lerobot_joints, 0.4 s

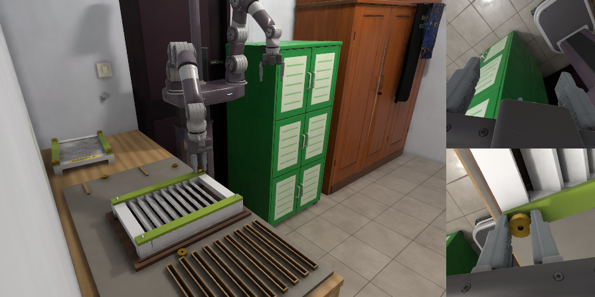R joints 21 55 22 61 0 41 170, 527 -363 99, 0 0 -100, -19 -98 0, 26. L joints 5 4 -6 133 0 49 -50, 327 210 354, 0 0 -100, -71 -70 0, 94. Torso joints 847. Base. Camera 1368 -841 592, -75 53 -39, 58 81 -2
{"right_j1.pos": 20.5, "right_j2.pos": 54.6, "right_j3.pos": 22.5, "right_j4.pos": 61.5, "right_j5.pos": 0.0, "right_j6.pos": 41.4, "right_j7.pos": 170.2, "right_grip.pos": 27, "left_j1.pos": 4.8, "left_j2.pos": 3.8, "left_j3.pos": -6.1, "left_j4.pos": 133.1, "left_j5.pos": 0.2, "left_j6.pos": 49.2, "left_j7.pos": -50.2, "left_grip.pos": 100, "t1.pos": 846.7, "forward.pos": 0.0, "left.pos": 0.0, "turn_left.pos": 0.0}

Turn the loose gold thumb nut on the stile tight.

{"right_j1.pos": 20.5, "right_j2.pos": 54.6, "right_j3.pos": 22.5, "right_j4.pos": 61.5, "right_j5.pos": 0.0, "right_j6.pos": 41.4, "right_j7.pos": 170.3, "right_grip.pos": 43, "left_j1.pos": 4.8, "left_j2.pos": 3.8, "left_j3.pos": -6.1, "left_j4.pos": 133.1, "left_j5.pos": 0.2, "left_j6.pos": 49.2, "left_j7.pos": -50.2, "left_grip.pos": 100, "t1.pos": 846.7, "forward.pos": 0.1, "left.pos": 0.0, "turn_left.pos": 0.0}
